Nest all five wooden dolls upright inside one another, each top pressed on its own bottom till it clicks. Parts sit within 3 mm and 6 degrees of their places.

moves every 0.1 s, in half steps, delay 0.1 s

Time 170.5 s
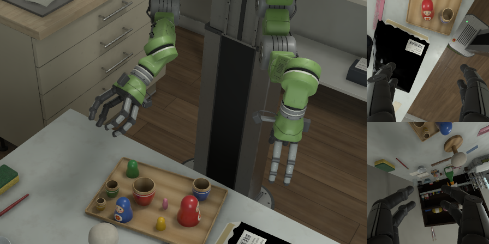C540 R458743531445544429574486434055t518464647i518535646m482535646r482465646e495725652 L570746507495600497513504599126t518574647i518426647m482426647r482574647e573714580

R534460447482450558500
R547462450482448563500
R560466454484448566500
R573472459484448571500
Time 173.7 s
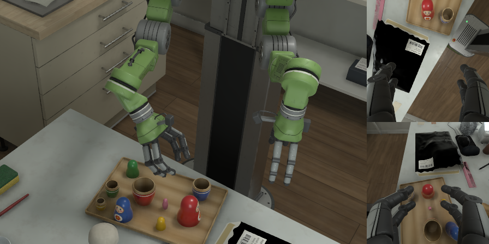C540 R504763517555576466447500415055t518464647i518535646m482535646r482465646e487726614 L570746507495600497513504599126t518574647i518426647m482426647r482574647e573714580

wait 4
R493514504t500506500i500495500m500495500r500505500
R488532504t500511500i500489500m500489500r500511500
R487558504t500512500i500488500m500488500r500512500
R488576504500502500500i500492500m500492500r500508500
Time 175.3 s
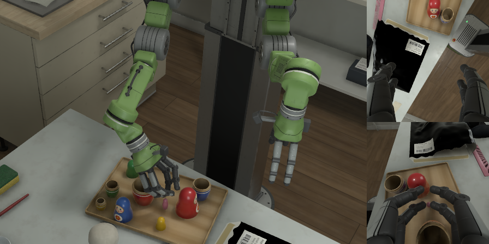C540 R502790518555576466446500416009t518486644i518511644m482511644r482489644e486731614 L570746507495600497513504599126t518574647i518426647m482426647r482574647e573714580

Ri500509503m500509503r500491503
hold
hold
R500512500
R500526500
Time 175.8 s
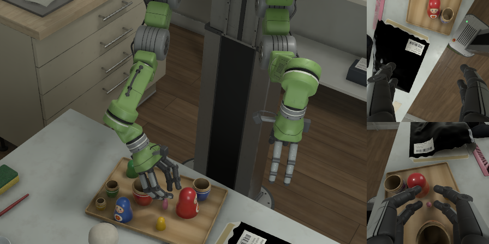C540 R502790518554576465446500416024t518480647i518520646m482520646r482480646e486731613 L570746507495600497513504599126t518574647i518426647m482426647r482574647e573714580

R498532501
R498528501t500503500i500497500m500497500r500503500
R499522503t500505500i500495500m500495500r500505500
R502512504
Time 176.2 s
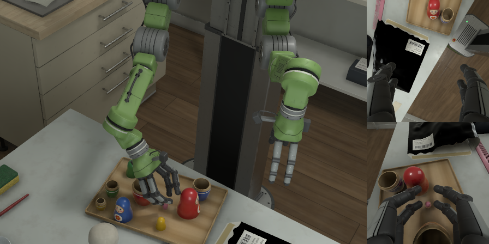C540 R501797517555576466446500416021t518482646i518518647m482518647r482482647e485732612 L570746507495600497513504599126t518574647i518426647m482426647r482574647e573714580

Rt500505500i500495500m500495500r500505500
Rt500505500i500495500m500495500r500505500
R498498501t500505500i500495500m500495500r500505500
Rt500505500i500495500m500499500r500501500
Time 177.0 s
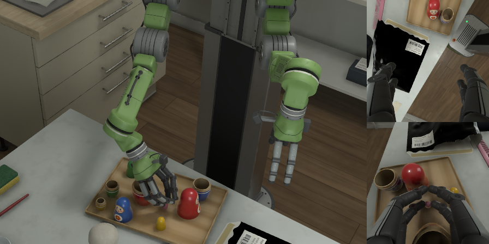C540 R501798517554576465446500416000t518494647i518508647m482513647r482487647e485732612 L570746507495600497513504599126t518574647i518426647m482426647r482574647e573714580

Rt500503498i500494497m500491497r500509497
hold
R499494503t500502499i500497498m500494498r500506498
R499476503
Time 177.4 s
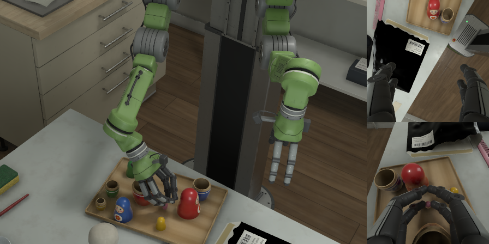C540 R501798517554576465446500416000t518494646i518506646m482512647r482488646e485732612 L570746507495600497513504599126t518574647i518426647m482426647r482574647e573714580

R495454503500504500500i500497499
R482428500500510500500
R468412498500518500500
R451418495500526500500
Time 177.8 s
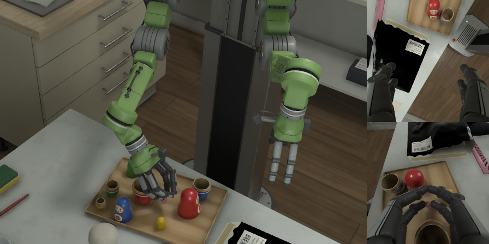C540 R500790517553576464443500418000t518493646i518507646m482512647r482488647e486731614 L570746507495600497513504599126t518574647i518426647m482426647r482574647e573714580

R439440495500532500500
R434464493500534500500
R433478491500536500500
R434490493500536500500
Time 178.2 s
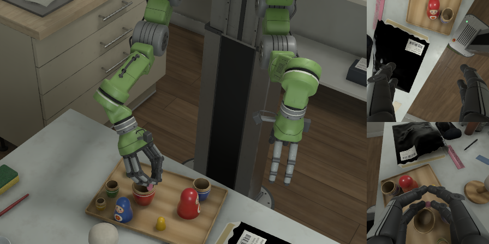C540 R487776515543577452425500433000t518493646i518507646m482512647r482488647e484730619 L570746507495600497513504599126t518574647i518426647m482426647r482574647e573714580

R434496493500536500500
R435502495500536500500
R435506495498538501500
R437514494498536501500
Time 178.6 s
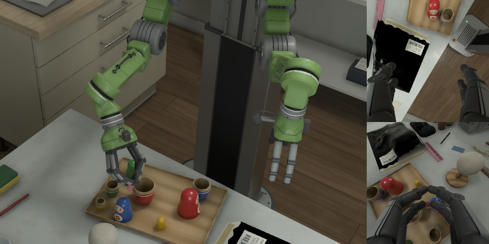C540 R473776513530577443411501455000t518493646i518507646m482512647r482488647e483730621 L570746507495600497513504599126t518574647i518426647m482426647r482574647e573714580

R439520495500534500500
R451528495500526500500
R468532498501518502500
R484526499499510503500
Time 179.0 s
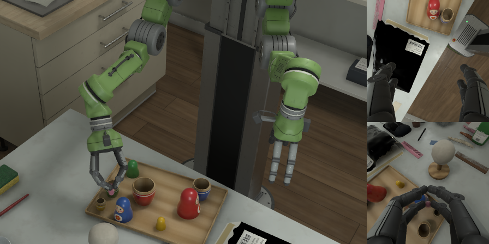C540 R462780511518576438404501473000t518493646i518507646m482512647r482488647e482731621 L570746507495600497513504599126t518574647i518426647m482426647r482574647e573714580

R494512501
hold
hold
hold
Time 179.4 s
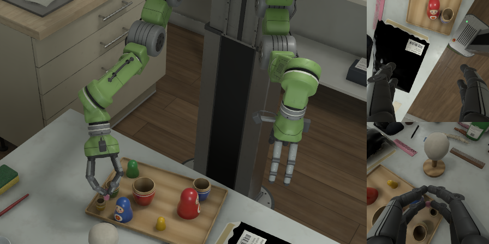C540 R459783511515576437403500477000t518493646i518507646m482512647r482488647e482732621 L570746507495600497513504599126t518574647i518426647m482426647r482574647e573714580

hold
hold
R491500509
R482504518
R477510521
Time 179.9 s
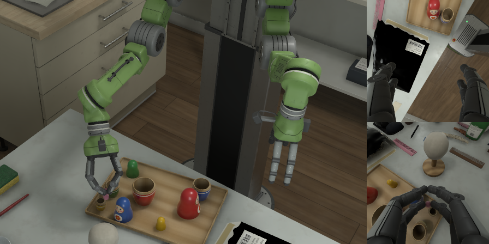C540 R458784512515576437403500477000t518493646i518507646m482512647r482488647e481732622 L570746507495600497513504599126t518574647i518426647m482426647r482574647e573714580

R480516519
R486518512
R495518507
R499522503
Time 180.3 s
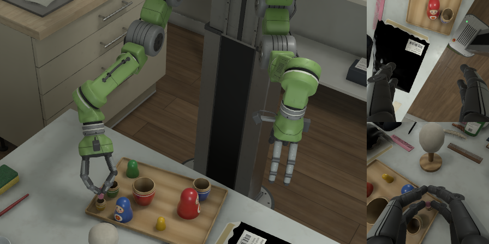C540 R455787514515576437403500477000t518493646i518507646m482512647r482488647e480733623 L570746507495600497513504599126t518574647i518426647m482426647r482574647e573714580

R501528502
R501526502
R501524502
R499522503
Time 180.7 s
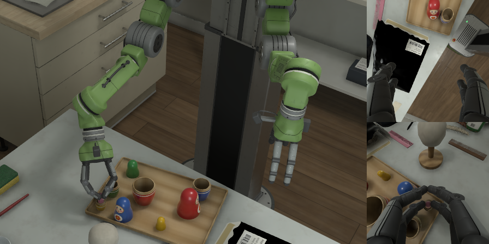C540 R455793515515576437403500477000t518493646i518507646m482512647r482488647e480734622 L570746507495600497513504599126t518574647i518426647m482426647r482574647e573714580

R499518503
R500512504t500498500i500501499m500497499r500502499
Rt500492501i500508501m500503500r500497500
Rt500488501i500513501m500507500r500493500
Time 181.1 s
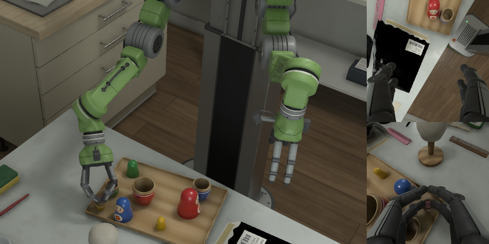C540 R455796515515576437403500477000t518492646i518507646m482513647r482487647e480734622 L570746507495600497513504599126t518574647i518426647m482426647r482574647e573714580

Rt500490501m500507500r500493500
hold
Rr500498500
hold
hold
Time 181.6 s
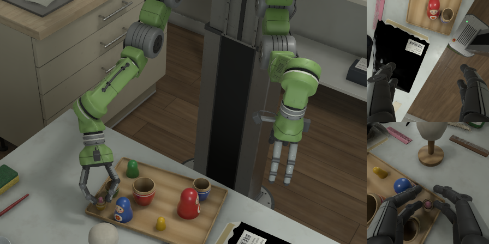C540 R455796515515576437403500477023t518480647i518520647m482520647r482480647e480734622 L570746507495600497513504599126t518574647i518426647m482426647r482574647e573714580

hold
R504478500
R513454496
R537438488497498499500
R564436479495494498500t500498500i500502500m500502500r500498500
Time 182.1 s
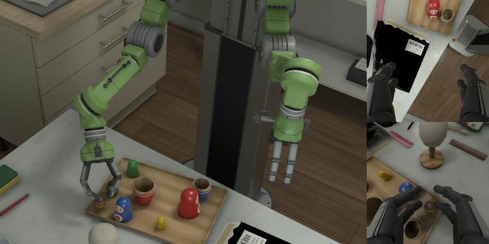C540 R458789513515576437403500477023t518480647i518520647m482520647r482480647e481733623 L570746507495600497513504599126t518574647i518426647m482426647r482574647e573714580

R587452472495492498500t500494500i500505500m500505500r500495500
R599470466494490496500i500505500
R605490463492490497500
R605500463492490497500
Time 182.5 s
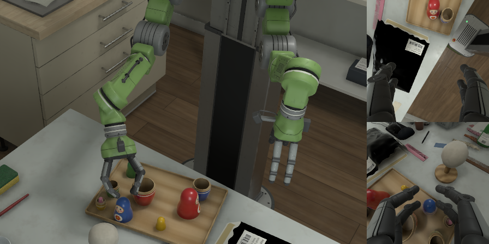C540 R477782507520573435404500471034t518475647i518524647m482524647r482476647e486732622 L570746507495600497513504599126t518574647i518426647m482426647r482574647e573714580

R600516468492490497500
R590528471492490497500
R564540481
R538540490496496497500
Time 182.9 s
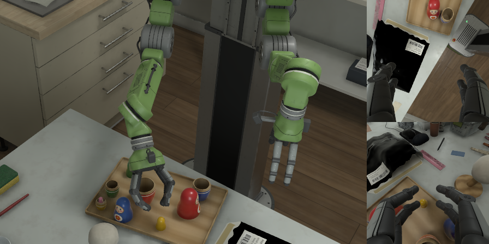C540 R494786500525570433406500465034t518475647i518525647m482525647r482475647e490733619 L570746507495600497513504599126t518574647i518426647m482426647r482574647e573714580

R515530499
R505516502
hold
R499500503
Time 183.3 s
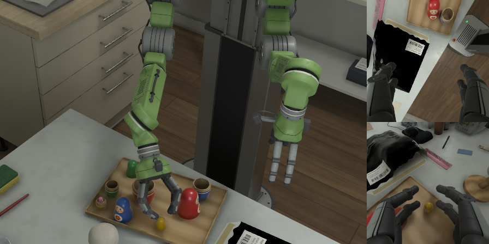C540 R498791499526569433407500464034t518475647i518525647m482525647r482475647e491733617 L570746507495600497513504599126t518574647i518426647m482426647r482574647e573714580

hold
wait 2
R499514503
R499530503
R500538504
